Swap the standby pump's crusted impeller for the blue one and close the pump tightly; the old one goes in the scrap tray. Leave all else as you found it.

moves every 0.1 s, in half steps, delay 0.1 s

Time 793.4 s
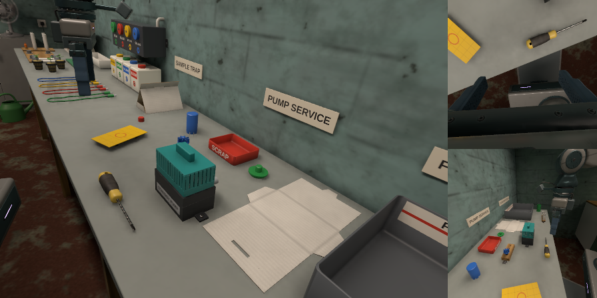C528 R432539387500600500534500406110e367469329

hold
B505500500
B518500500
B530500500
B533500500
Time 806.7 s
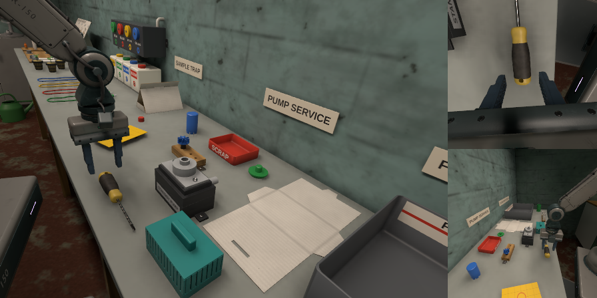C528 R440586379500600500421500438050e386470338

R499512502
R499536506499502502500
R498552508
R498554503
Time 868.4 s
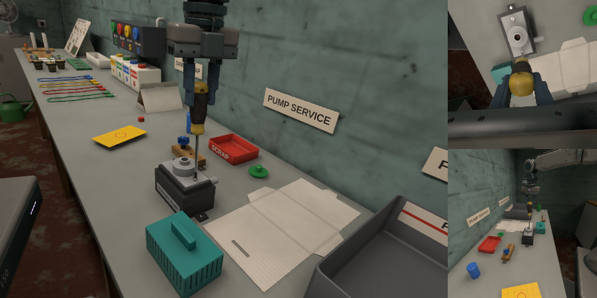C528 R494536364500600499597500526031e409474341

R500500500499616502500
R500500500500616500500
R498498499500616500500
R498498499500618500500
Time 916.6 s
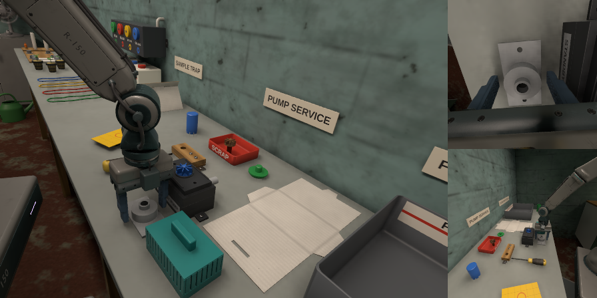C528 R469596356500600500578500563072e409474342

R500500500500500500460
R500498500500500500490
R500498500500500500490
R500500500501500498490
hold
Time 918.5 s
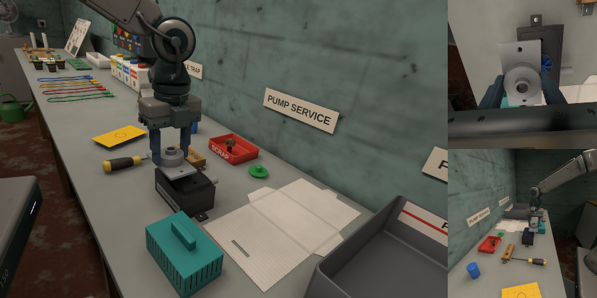C528 R483568369500600499579501562053e407474343

R528530528
R511542509
R500530500
hold
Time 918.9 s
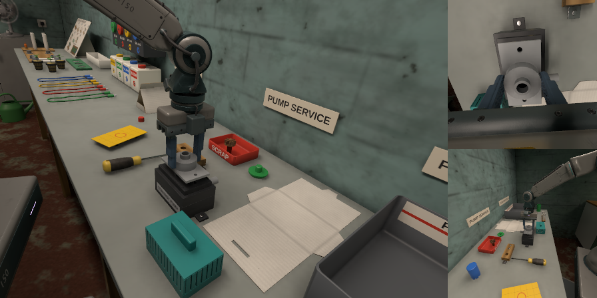C528 R487575373500600500578500562053e413477346

R498500499
hold
hold
hold
R500502500506500494500
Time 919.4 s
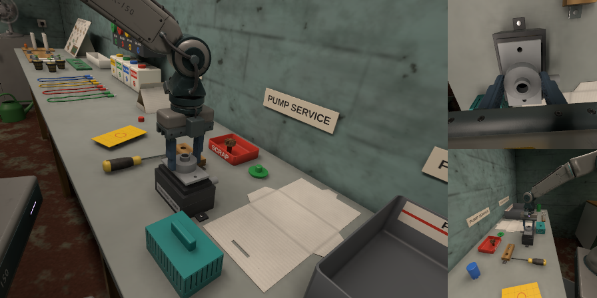C528 R487575373500600500578500562053e413476346

R502506501508500491500
R500506500507500492500
R500506500
R498506499
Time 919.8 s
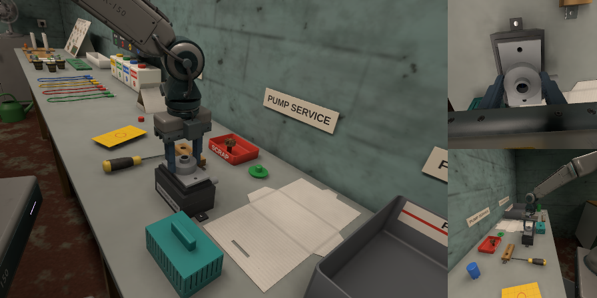C528 R487576373505600504578494562053e411476344

R497504498499500502500
R498504499495500504500
R500504500492500509500
R502504501
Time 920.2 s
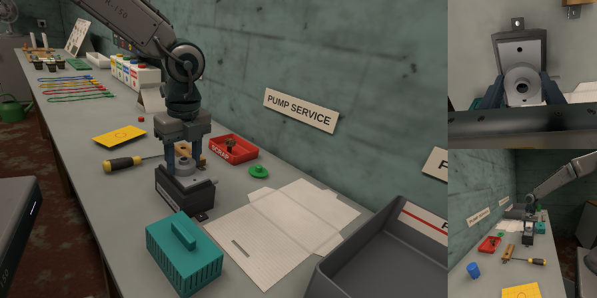C528 R487577373501600501578498562053e413476346

hold
R501502498500500500500
hold
R500502500500500500517
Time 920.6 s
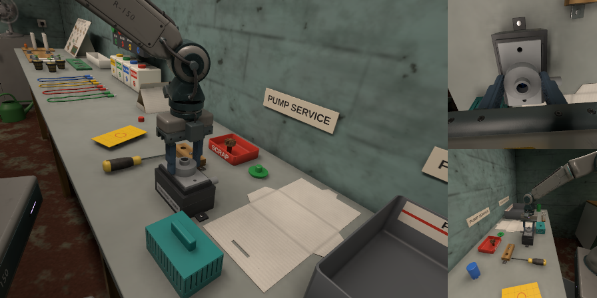C528 R487577373500600500578500562053e414477346

hold
hold
hold
R500494500
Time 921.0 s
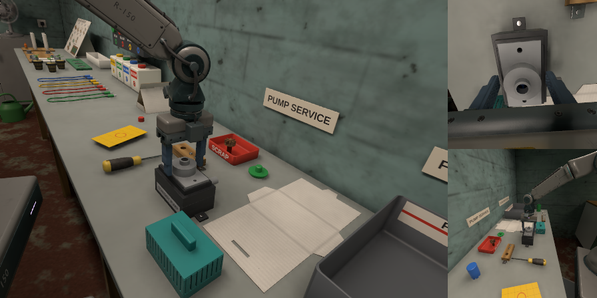C528 R487578373500600500578500562070e414477346

R502470501
R501444505500500500495
R502446520
R504466537500500500484
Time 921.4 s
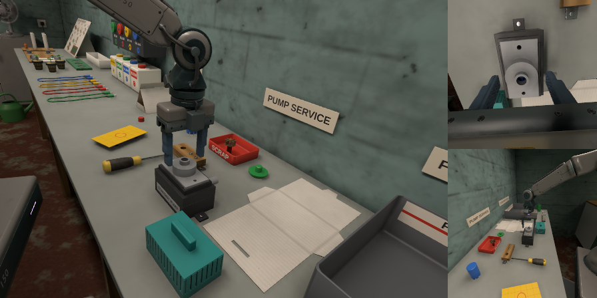C528 R487569375500600500578500562065e412476345

R507492560
R507508578500500500488
R508524590
R509534596500500500489
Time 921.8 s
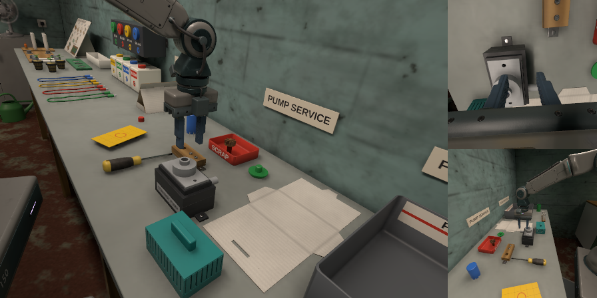C528 R488569390500600500579500562042e416479351

R508546593e535532555
R509554588500500500493
R507556576
R505552559
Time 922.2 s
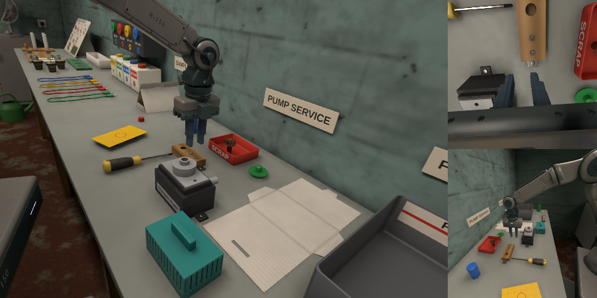C528 R490580409499600499579501562024e424486363

R504532533
hold
R500498500
R498498499
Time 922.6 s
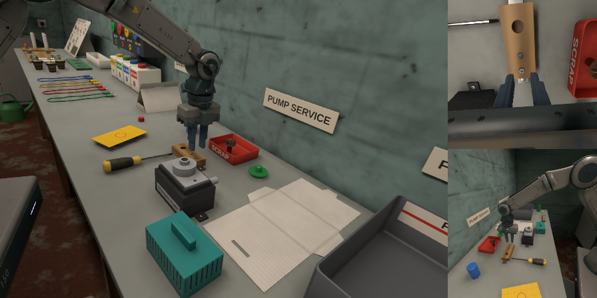C528 R491584413500600500579500562024e426489366

hold
hold
R500518500
R497534501
R499540502
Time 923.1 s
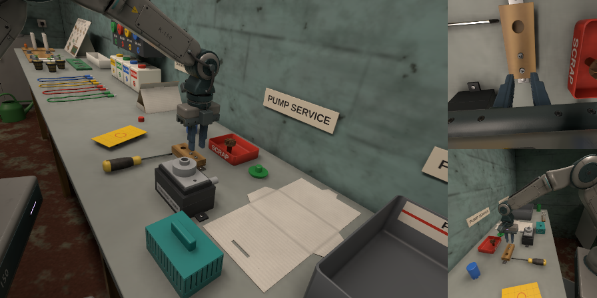C528 R490587413500600500579500562024e427490366

R500532500
R500520500
R498510499
hold
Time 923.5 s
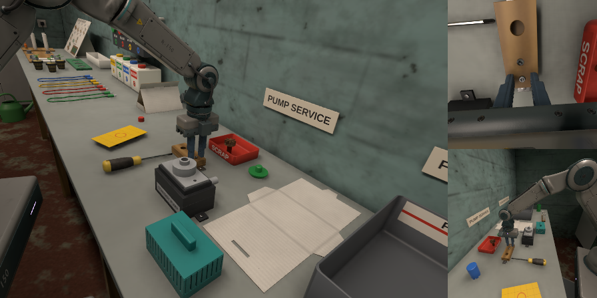C528 R490593413500600500579500562024e429491367

hold
R500502500500500500476
hold
hold
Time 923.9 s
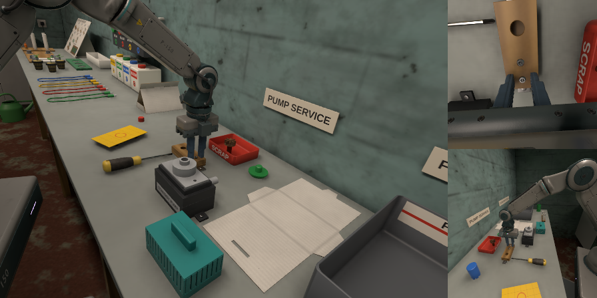C528 R490593413500600500579500562009e429491367

hold
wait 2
R498474499
R500446496
R501434478500498500500
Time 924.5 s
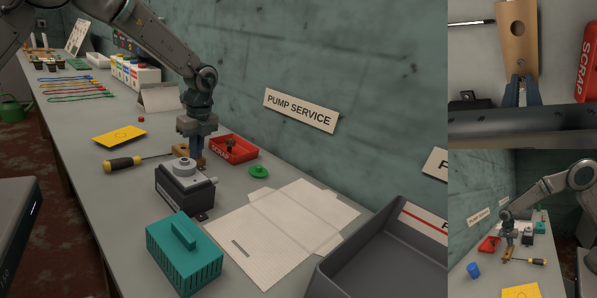C528 R490589413500600500579500562009e427489366

R505440456500494500500
R505446431502492501500
R505448415502492501500
R508450407500490500500
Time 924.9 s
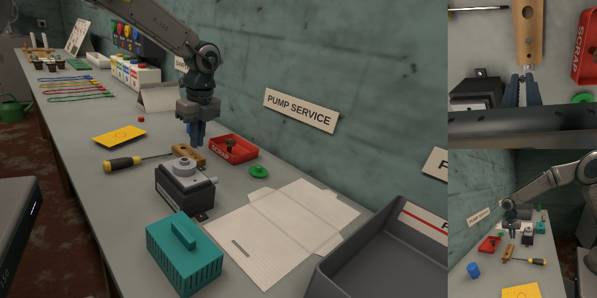C528 R491577402500600501576500565009e422483357

R508452407498490499500
R506456406498490499500
R506462406499490502500
R506472413499490502500
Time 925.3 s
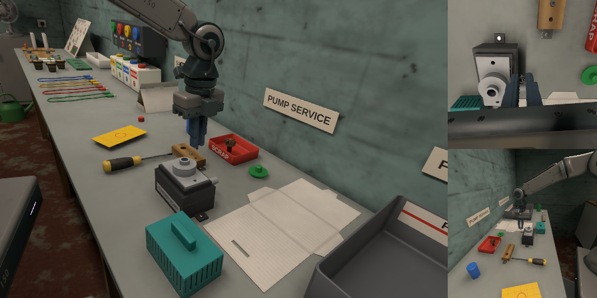C528 R492567382500600500571499571009e416478347

R508486423500492500500
R503500435500492500500
R503514446500494500500
R503532467
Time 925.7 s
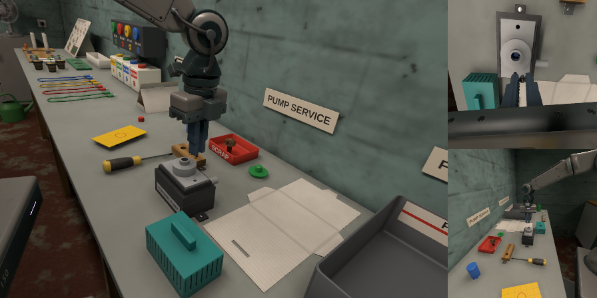C528 R494565367500600501566500575009e414477342

R501544487
R500530500
R499510502
hold
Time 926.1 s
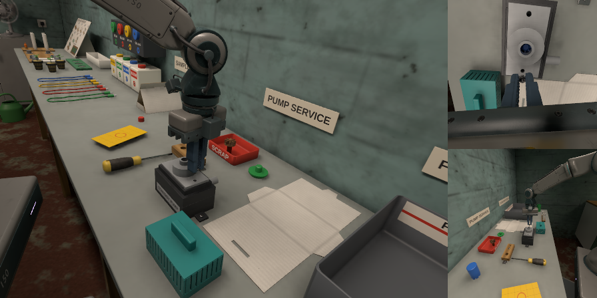C528 R494571364500600500566500575009e416477342

hold
R501508498
R501516498
R501522498
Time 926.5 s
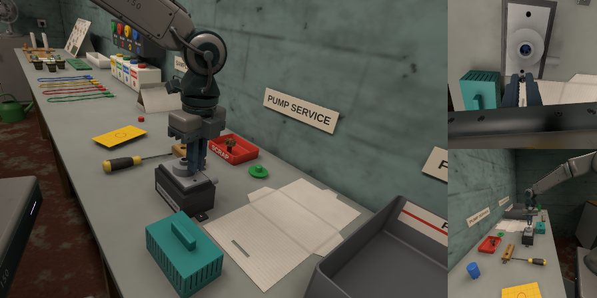C528 R494572364500600500566500575009e417478342

R500520500
R500514500
hold
hold
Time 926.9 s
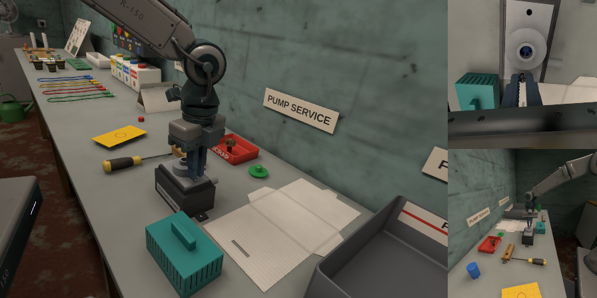C528 R494576364500600500566500575009e418478343

hold
R500504500
R500510500500506500500
R500508500500542500500
R500502500500574500500
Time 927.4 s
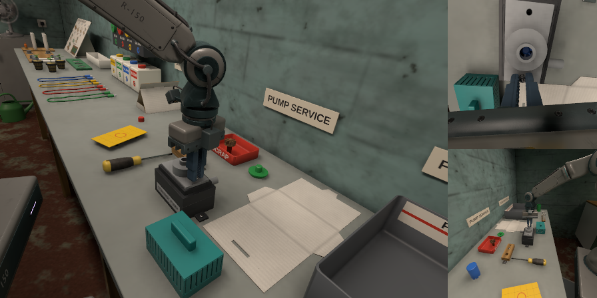C528 R494577364500600500569500572009e419478343

R498494499500558500500e494498515
R500490500
hold
R501498498500500500500
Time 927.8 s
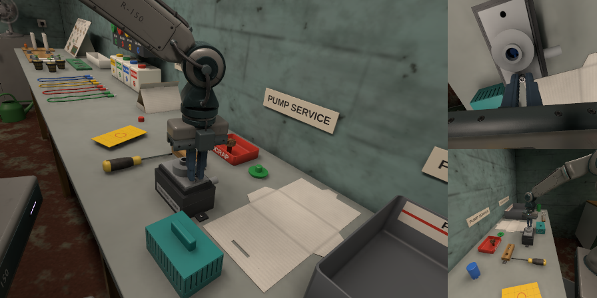C528 R494576364500600500589500546009e418478345

hold
hold
R499476502
R499452502500494500500
